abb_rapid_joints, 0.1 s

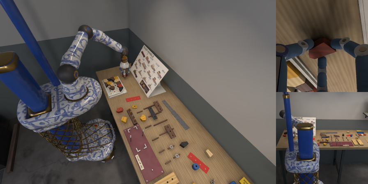R joints -60 66 -49 92 61 53 42, 507 235 30, -1 0 -100, 58 -82 -1, 35, tips 0 -26 146, 23 13 146, -21 13 146. Torso joints 589. Base. Camera 167 -702 842, 32 60 -74, 90 -43 4
MoveAbsJ [-60.1,65.6,-48.9,92.2,60.7,52.5,42.2], vmax, fine, tool0;
g_MoveTo 35.2;
Set_thumb [0.0,-25.6,146.1];
Set_index [22.7,13.4,146.0];
Set_middle [-21.4,12.7,146.4];
Set_torso [589.0];
Set_base [0.0,0.0,0.0];

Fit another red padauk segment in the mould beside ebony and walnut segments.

g_MoveTo 28.1;
Set_thumb [0.0,-22.0,146.1];
Set_index [20.3,11.8,146.0];
Set_middle [-17.4,9.7,146.4];
Set_base [0.2,0.1,0.0];
